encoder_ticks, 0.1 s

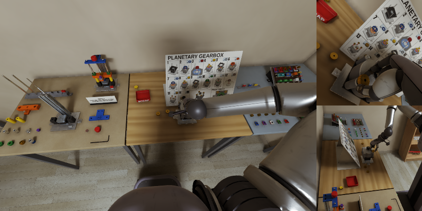R joints 127 51 31 134 43 58 -73, 437 -159 129, 0 0 -100, 98 -18 1, 11, tips 13 23 104, 13 56 105, 6 38 53, -8 37 47. Torso joints 809. Base. Camera 121 -6 669, 55 -4 -83, -7 -100 0
3496,2631,2401,3568,2536,2706,1222,11,13,23,104,13,56,105,6,38,53,-8,37,47,809,0,0,2048

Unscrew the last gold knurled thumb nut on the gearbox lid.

3476,2617,2427,3562,2558,2752,1270,0,13,26,104,13,52,105,6,38,54,-8,37,47,809,0,0,2048
